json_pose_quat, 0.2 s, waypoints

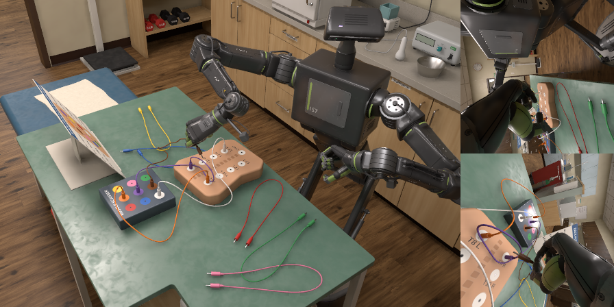R 487 -277 1062, -13 -55 -82, 98 -22 -1, 0, tips 18 36 107, 19 49 108, 6 45 62, -10 43 56, -22 42 51. L 365 147 1088, 44 -59 -68, 80 60 -1, 12, tips 18 -28 106, 18 -66 107, 7 -44 74, -10 -41 66, -21 -39 60. Base. Camera 1345 589 1989, -60 -50 -62, -64 77 1
{"right": {"position": [0.487, -0.277, 1.062], "rotation": [0.184, 0.744, 0.598, -0.235], "gripper": 0.000, "thumb": [0.018, 0.036, 0.107], "index": [0.019, 0.049, 0.108], "middle": [0.006, 0.045, 0.062], "ring": [-0.010, 0.043, 0.056], "little": [-0.022, 0.042, 0.051]}, "left": {"position": [0.365, 0.147, 1.088], "rotation": [0.358, 0.406, 0.821, -0.182], "gripper": 0.012, "thumb": [0.018, -0.028, 0.106], "index": [0.018, -0.066, 0.107], "middle": [0.007, -0.044, 0.074], "ring": [-0.010, -0.041, 0.066], "little": [-0.021, -0.039, 0.060]}, "base": [0.000, 0.000, 0.000]}

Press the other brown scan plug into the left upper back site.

{"right": {"position": [0.482, -0.253, 1.060], "rotation": [0.238, 0.667, 0.662, -0.246], "thumb": [0.019, 0.043, 0.104], "index": [0.022, 0.041, 0.103], "middle": [0.006, 0.044, 0.063], "ring": [-0.011, 0.043, 0.056]}, "left": {"ring": [-0.010, -0.041, 0.065]}}
